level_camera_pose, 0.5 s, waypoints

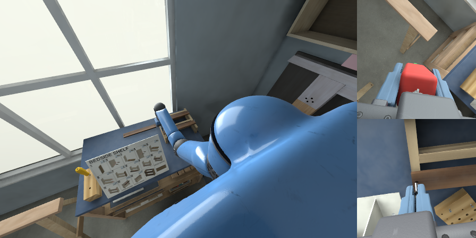R -122 762 577, 1 100 0, 89 -1 45, 6. L -774 595 -58, -30 93 19, 54 0 84, 46. Base. Head -43 48. Camera 1759, 0 75 67, 100 0 0
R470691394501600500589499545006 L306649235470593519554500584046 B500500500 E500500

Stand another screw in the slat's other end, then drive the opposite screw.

R470692394501600501589499545004 L307648235470593519554500584036
